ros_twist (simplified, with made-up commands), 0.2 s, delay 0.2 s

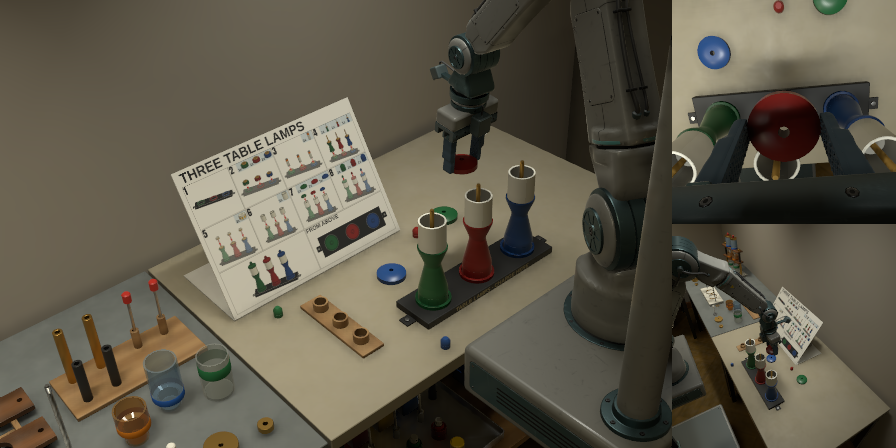R 503 -113 1024, 11 1 -99, -1 -100 -1, 58. Base. Camera -512 909 1899, 67 -48 -57, -62 -78 -7

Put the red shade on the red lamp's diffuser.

twist: {linear: {x: -0.021, y: 0.010, z: -0.005}, angular: {x: 0.00, y: 0.00, z: 0.00}}
gripper: {position: 0.048}
cmd_vel: {linear: {x: 0.000, y: 0.000}, angular: {z: 0.00}}
